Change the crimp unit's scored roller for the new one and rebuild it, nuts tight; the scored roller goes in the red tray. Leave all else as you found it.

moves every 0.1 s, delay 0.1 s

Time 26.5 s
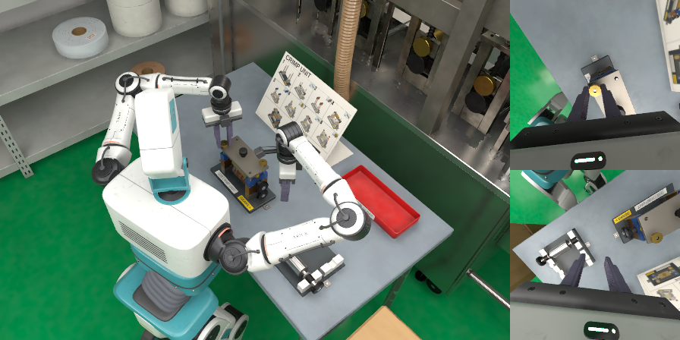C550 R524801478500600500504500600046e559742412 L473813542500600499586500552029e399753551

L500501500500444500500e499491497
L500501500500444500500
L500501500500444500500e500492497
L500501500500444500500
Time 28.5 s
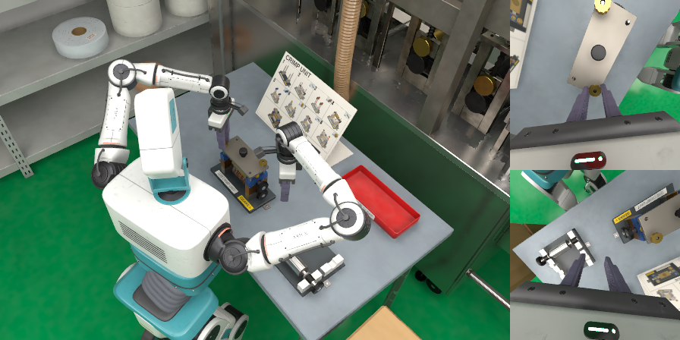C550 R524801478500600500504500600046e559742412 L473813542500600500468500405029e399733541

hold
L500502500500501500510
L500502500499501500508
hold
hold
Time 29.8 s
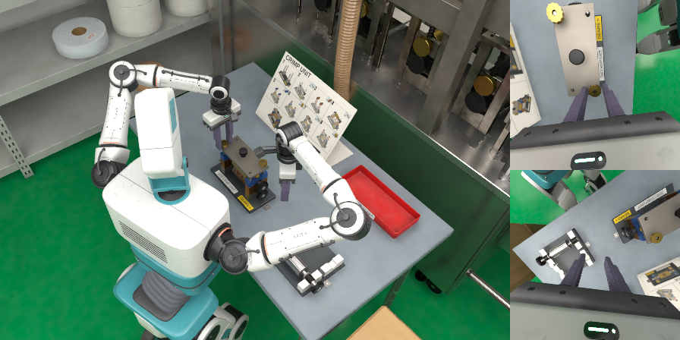C550 R524801478500600500504500600046e559742412 L474814542500600500412500453037e398739545

L500500500500556500500
L500500500500555500500e500510505
L500500500500555500500
L500500500500556500500
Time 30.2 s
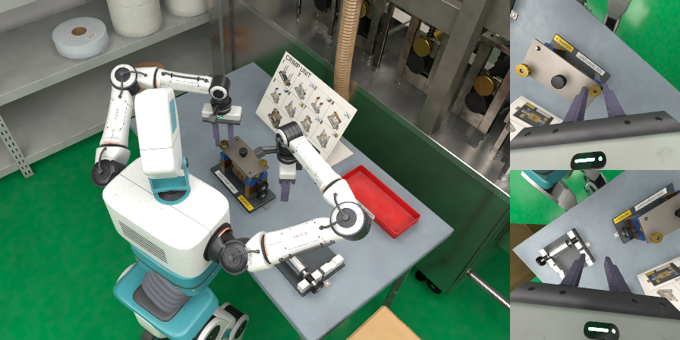C550 R524801478500600500504500600046e559742412 L473814542500600499406501534037e398744547

L500501500500556500500e500508504
L500501500501556500500
L500500500501556500500
L500500500500555500500e501510504
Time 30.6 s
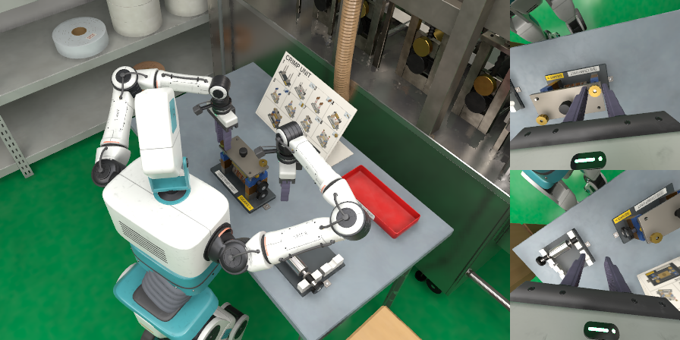C550 R524801478500600500504500600046e559742412 L474814542500600500462500593037e398748549

L500500500500555500500
L500500500500556500500e501508503
L500500500500556500500
L500500500500556500500
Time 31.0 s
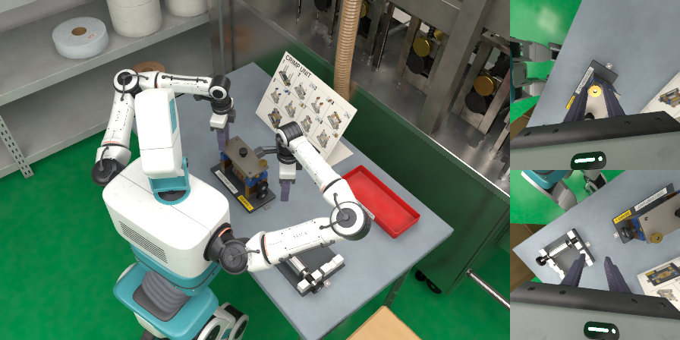C550 R524801478500600500504500600046e559742412 L473814542500600499543501590037e399752551

L500500500501556500500e501507502
L500500500501556499500
L500500500500555500500e500506502
L500500500500555500500
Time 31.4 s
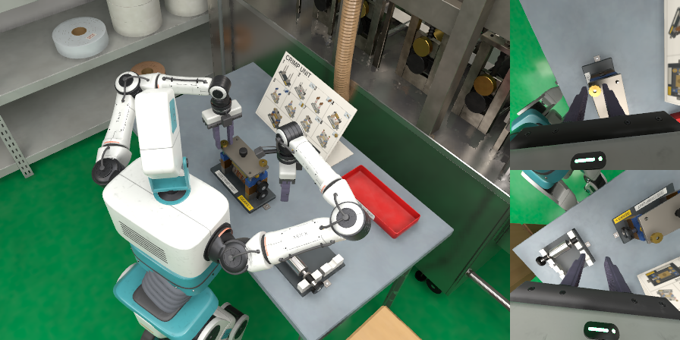C550 R524801478500600500504500600046e559742412 L473814542500600500596500528037e399755552

L501500500500556500500
L500500500500556500500e502505501
L500500500500556500500
L500500500500556499500
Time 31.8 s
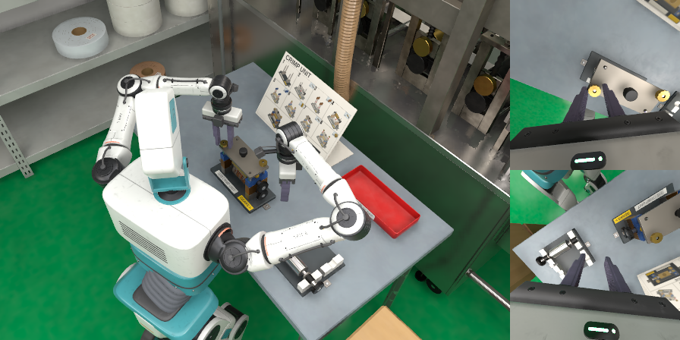C550 R524802478500600500504500600046e559742412 L474814542500600499585500448037e400758552

L500501500500556499500e501505501
L500500500501555500500
L500499500501543500500
L500500500500521500500
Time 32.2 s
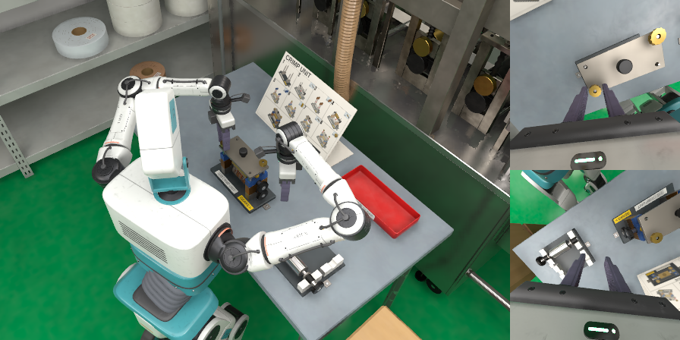C550 R524801478500600500504500600046e559742412 L474814542500600500521500402037e401761553

hold
hold
L500500500500500500463
hold
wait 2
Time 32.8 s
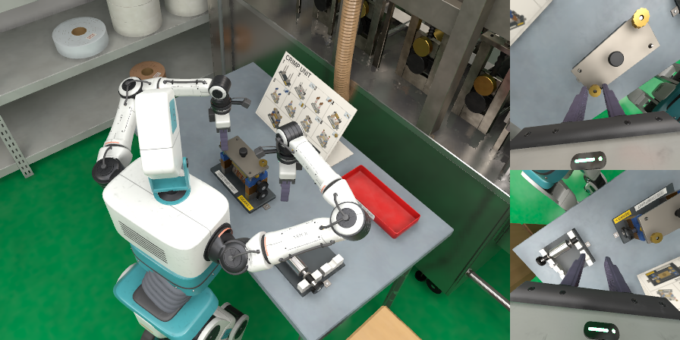C550 R524801478500600500504500600046e559742412 L473814542500600500510500401037e401761553

hold
hold
L500500500500487500500
L500500500500465500500
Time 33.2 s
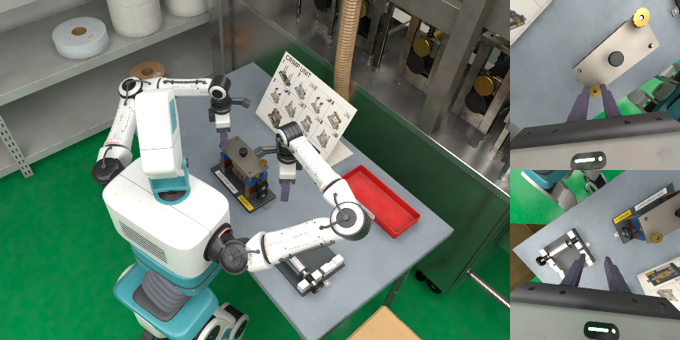C550 R524801478500600500504500600046e559742412 L473814542500600500513500401029e400761553

L500500500500450500500e498493499
L500500500500445500500
L500500500499444500500e498492498
L500500500499444500500
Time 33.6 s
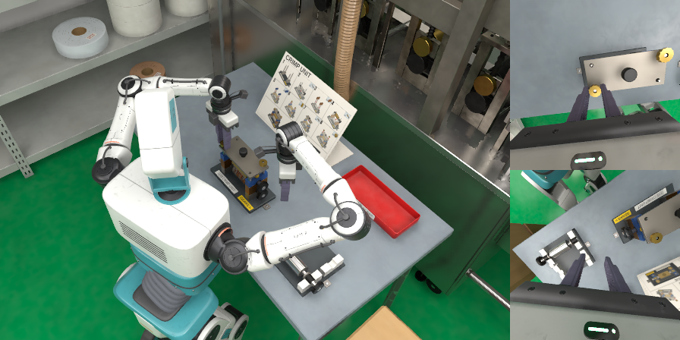C550 R524801478500600500504500600046e559742412 L473814542500600500576500435029e400758552

L500500500500444500500
L500500500500445500500e498492498
L500501500500445500500
L500501500500444500500
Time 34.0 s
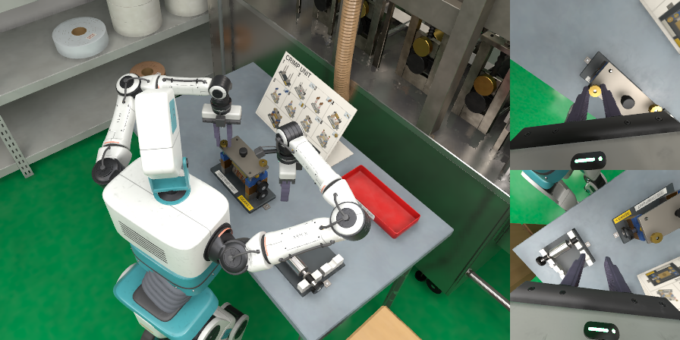C550 R524801478500600500504500600046e559742412 L473813542500600500599500512029e399755552

L500501500500444500500e499492498
L500501500500444500500
L500501500499444500500e499491497
L501501500499444500500
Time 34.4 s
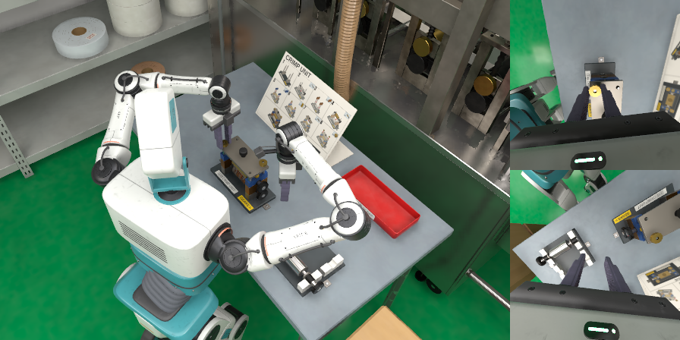C550 R524801478500600500504500600046e559742412 L473813542500600500557500582029e399752551

L501501500500444500500
L500501500500444500500e500492497
L500501500499444500500
L500501500499444500500e500488495
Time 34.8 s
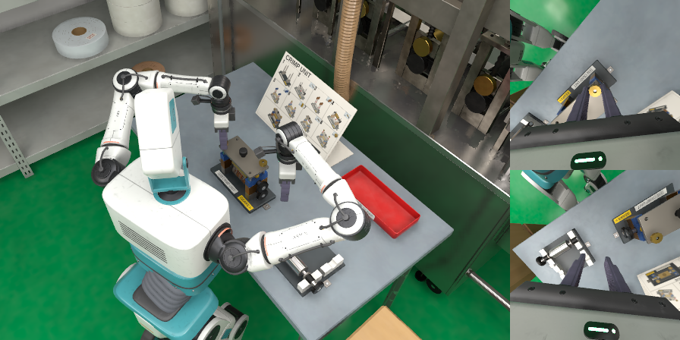C550 R524801478500600500504500600046e559742412 L473813542500600500478500597029e398748549

L501501500499445500500
L501501500500445500500
L500501500500444500500
L500501500499444500500e499489495
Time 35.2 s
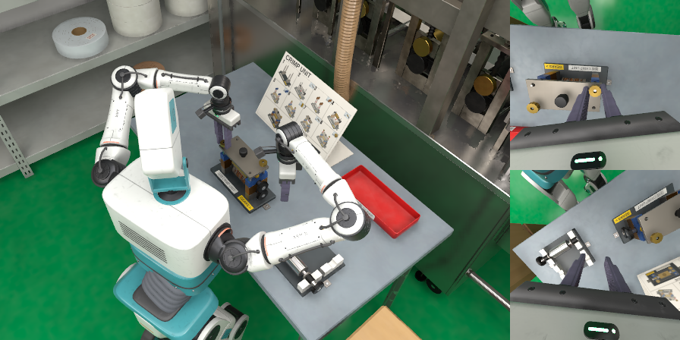C550 R524801478500600500504500600046e559742412 L473813542500600500413500549029e398744547

L500501500499444500500
L500501500500444500500
L500501500500444500500e501488493
L500501500500444500500
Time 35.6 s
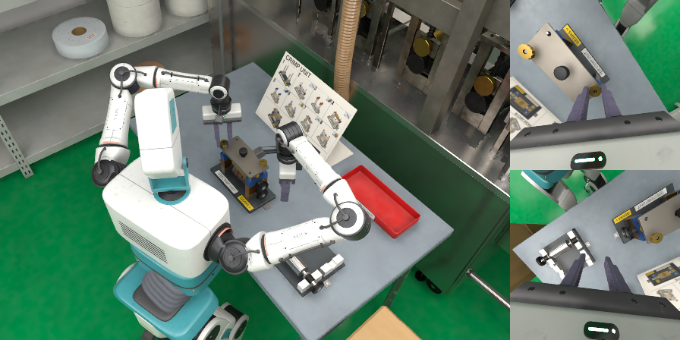C550 R524801478500600500504500600046e559742412 L473813542500600500405500468028e398739545

L500501500500444500500
L500501500500445500500e502487491
L500501500500457500500
L500502500500479500500
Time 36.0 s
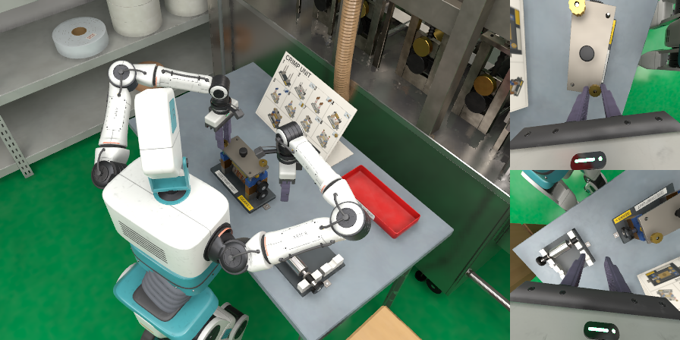C550 R524801478500600500504500600046e559742412 L473813542501600500458500409028e399734541

hold
hold
L500502500499500500510
L500502500499500500509
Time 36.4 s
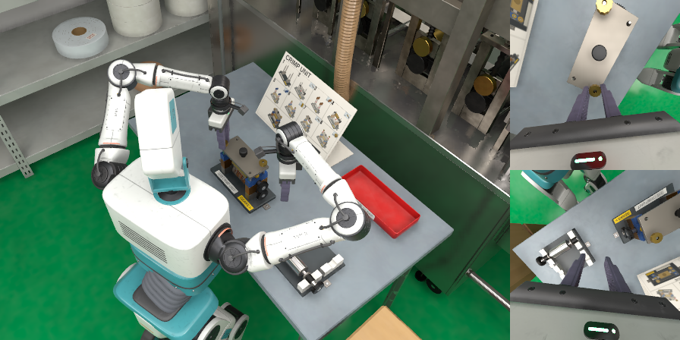C550 R524801478500600500504500600046e559742412 L473813542501600500468500405028e399733541

hold
hold
hold
hold
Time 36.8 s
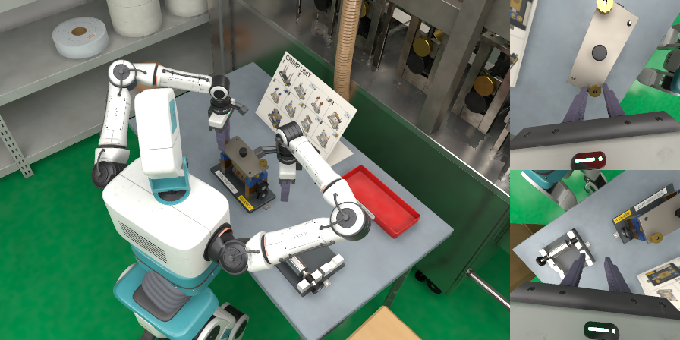C550 R524801478500600500504500600046e559742412 L473814542500600499468499405037e399734541

L500499499500504500500
L500499500501524500500
L500500500501544500500e499509506
L500500500500554500500
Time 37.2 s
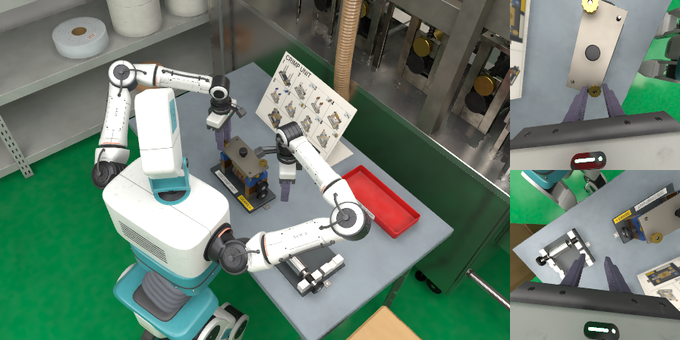C550 R524801478500600500504500600046e559742412 L474814542501600500438500421037e399736543

L500500500500556500500e499511507
L500500501500556500500
L500500500500555500500
L500500500500555500500e500511506
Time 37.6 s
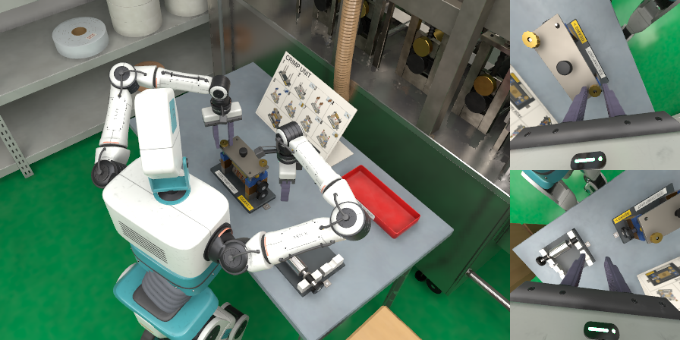C550 R524801478500600500504500600046e559742412 L473814542500600499400500493037e398741546

L500500500501556500500
L500500500500556500500
L500501500500556500500e501509504
L500500500500556500500
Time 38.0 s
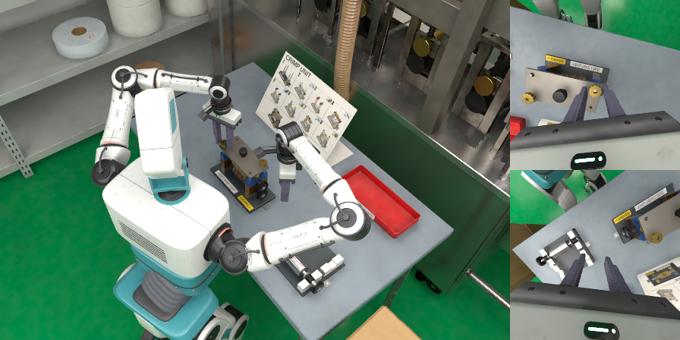C550 R524801478500600500504500600046e559742412 L473814542500600499428501569037e398746548

L500499500501556500500
L500500500501555500500e501510504
L500501500500555500500
L500500500500556500500e502506502
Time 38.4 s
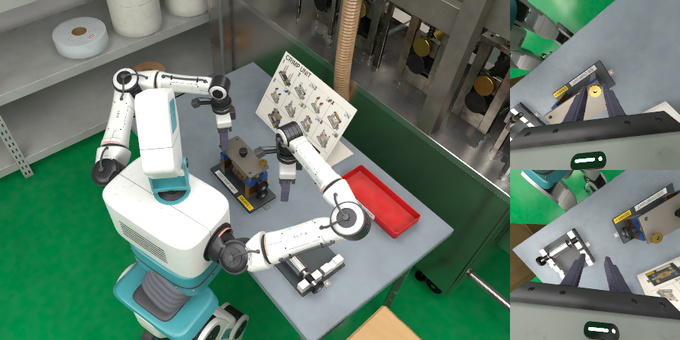C550 R524801478500600500504500600046e559742412 L473814542500600500503500600037e399750550

L500500500500556500500
L500500500500556500500
L500500500500556500500e501509503
L500500501501555499500
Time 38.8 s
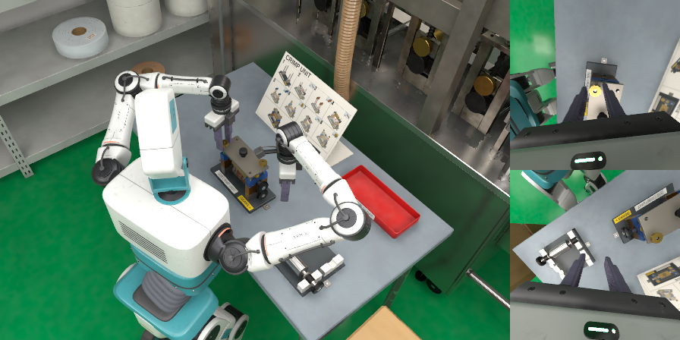C550 R524801478500600500504500600046e559742412 L473814542500600499576500565037e399754551

L500500500501555500500e499506502
L500500500500556500500
L501500500500556500500e501507502
L500501500500556500500
